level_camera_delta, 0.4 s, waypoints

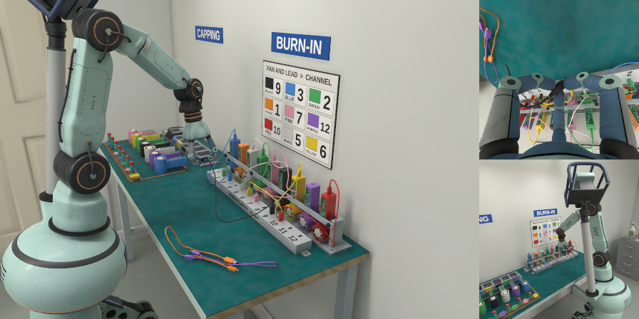R -134 493 1220, 14 98 -11, 38 5 92, 14, tips 0 -15 132, 15 8 131, -11 6 132. Base. Camera 683, 0 37 93, 100 1 0

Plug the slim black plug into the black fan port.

R592471457493510488487t500503498i496498498m505496496 B500500500
